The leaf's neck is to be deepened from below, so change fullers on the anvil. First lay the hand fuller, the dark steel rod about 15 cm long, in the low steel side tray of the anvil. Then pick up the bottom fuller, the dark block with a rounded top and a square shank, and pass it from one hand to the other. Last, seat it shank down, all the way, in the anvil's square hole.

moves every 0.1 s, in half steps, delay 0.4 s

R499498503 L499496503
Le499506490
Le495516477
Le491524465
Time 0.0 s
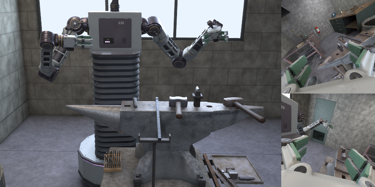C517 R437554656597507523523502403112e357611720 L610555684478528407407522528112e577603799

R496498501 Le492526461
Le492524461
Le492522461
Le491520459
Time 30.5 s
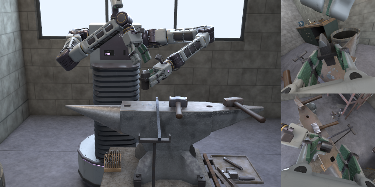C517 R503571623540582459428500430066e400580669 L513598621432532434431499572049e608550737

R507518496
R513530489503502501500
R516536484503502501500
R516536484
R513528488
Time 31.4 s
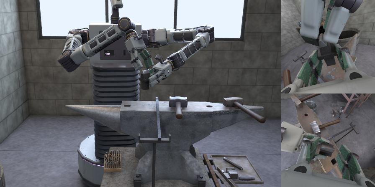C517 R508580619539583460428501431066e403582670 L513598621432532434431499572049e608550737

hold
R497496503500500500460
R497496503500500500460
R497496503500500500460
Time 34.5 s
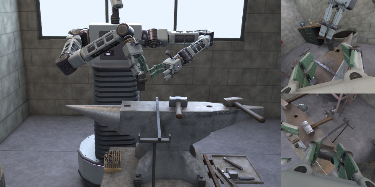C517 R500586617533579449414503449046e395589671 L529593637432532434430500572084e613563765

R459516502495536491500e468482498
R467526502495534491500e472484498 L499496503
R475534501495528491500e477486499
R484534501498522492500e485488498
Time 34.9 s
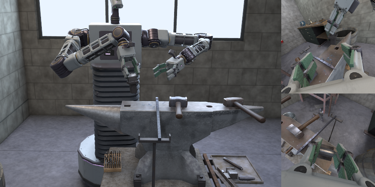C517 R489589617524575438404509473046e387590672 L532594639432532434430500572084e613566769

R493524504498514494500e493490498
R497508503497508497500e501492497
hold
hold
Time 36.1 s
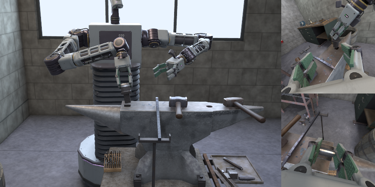C517 R482602616511572431401516500046e381588672 L532594639432532434430500572084e613565768

R494498506
R492496509
R494496508
R499498503503500503500
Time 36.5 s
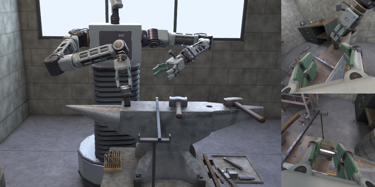C517 R482605616512572432401516500046e380589673 L532594639432532434430500572084e613565769

R507502496511500509500
R512502490517500515500e540464481
R515504487518500517500e541450479
R513500488516500516500
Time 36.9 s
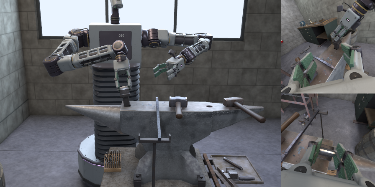C517 R481606616511572432401516500046e380589673 L532594639432532434430500572084e613565769

R510498491512500513500
R506494498
hold
hold
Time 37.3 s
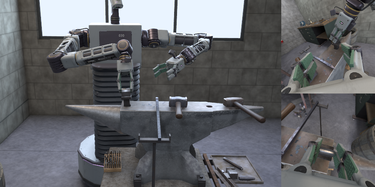C517 R485608613502581442400504502046e388582670 L532594639432532434430500572084e613565768

hold
R499502503
R499512503
R499524503
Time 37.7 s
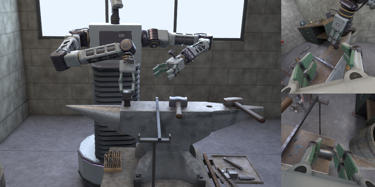C517 R485608612500583444400501502046e391581669 L532594639432532434430500572084e613565768

R499526503
R499524503
R499518503
R499510503
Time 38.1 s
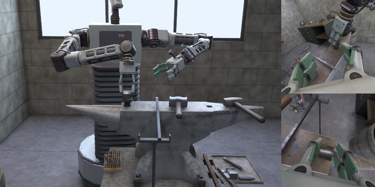C517 R486612612500583444400501502046e391583670 L532594639432532434430500572084e613565769

R497510505
hold
hold
hold
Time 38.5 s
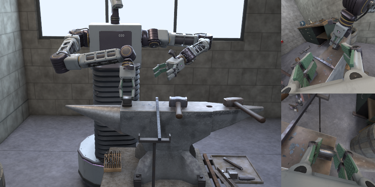C517 R486616612500583444400501502046e391584670 L532593639432532434430500572084e613565768

R499510503501500497539
hold
R496506501
hold
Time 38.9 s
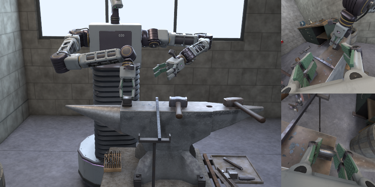C517 R486616612499583444400500502046e391584670 L532594639432532434430500572084e613565768

hold
hold
R499496503
R500488506
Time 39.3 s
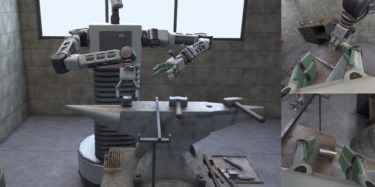C517 R485618612500583445400501502085e390585670 L532594639432532434430500572084e613565768

R500478513
R498458521
R497442530
R498422540e499456490
R500414546e500442487
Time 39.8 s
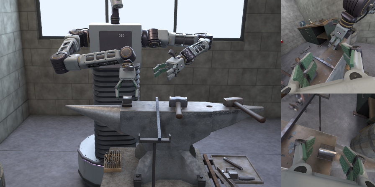C517 R486616613500583444400501502085e390585670 L532594639432532434430500572084e613565768

R499418542e498434488
R497432537e501440491
R497450524e498450494
R498468515e501474497
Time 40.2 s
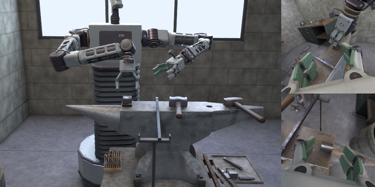C517 R486604620500583444400501501085e389577668 L532593639432532434430500572084e613565768

R498486507
hold
R497498503
hold
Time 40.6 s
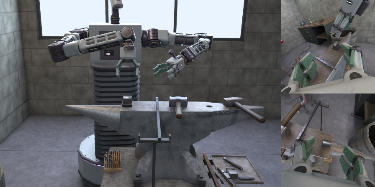C517 R486592626500583444400501502085e389567667 L532594639432532434430500572084e613566768

hold
hold
hold
hold
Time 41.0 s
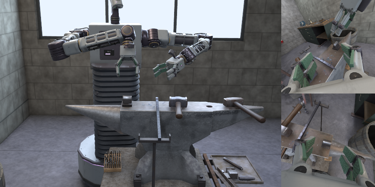C517 R486591626500583444400501502085e389567667 L532594639432532434430500572084e613565768

hold
hold
hold
hold
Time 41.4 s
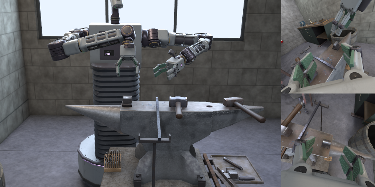C517 R486591626500583444400501502085e389567667 L532594639432532434430500572084e613565768

hold
hold
hold
hold
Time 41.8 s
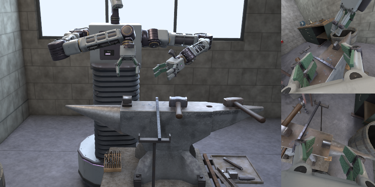C517 R486591626500583444400501502085e389567667 L532594639432532434430500572084e613565768

done
